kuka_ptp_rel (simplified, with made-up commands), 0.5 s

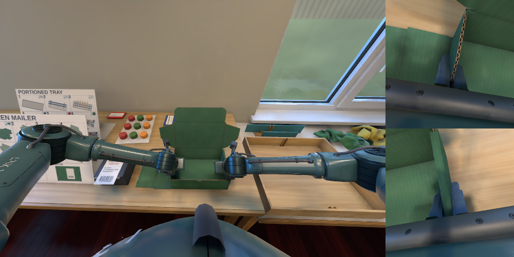R joints 71 33 -108 106 32 -66 88, 471 -111 26, 51 1 -86, 8 -100 3, 10. L joints 73 33 -111 105 32 -66 98, 474 122 20, 52 3 -86, 6 -100 0, 3. Torso joints 439. Base. Camera 109 6 575, 75 6 -66, 8 -100 0

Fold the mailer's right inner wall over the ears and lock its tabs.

R: PTP_REL {A1 0.46, A2 -1.16, A3 -1.10, A4 -0.46, A5 -0.06, A6 -1.30, A7 0.40}
R: GRIP(24.9)
L: PTP_REL {A1 0.05, A2 -0.11, A3 0.08, A4 -0.33, A5 0.53, A6 0.20, A7 -0.38}
L: GRIP(4.1)
